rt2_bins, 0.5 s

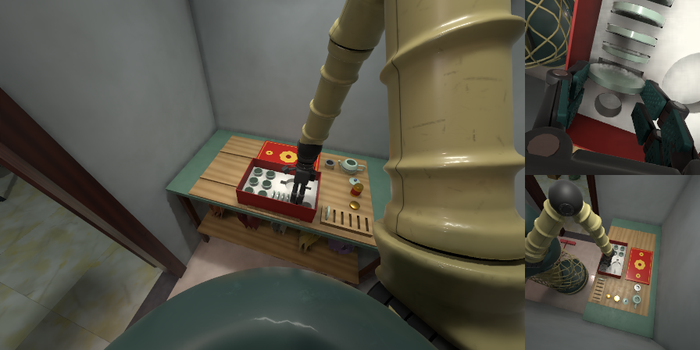R 538 -283 123, -15 9 -98, 83 -52 -17, 61. Base. Head -14 47. Camera 128 -21 732, 67 -17 -73, -25 -97 0

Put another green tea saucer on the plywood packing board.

0 128 128 155 128 128 128 137 128 128 128 128 128
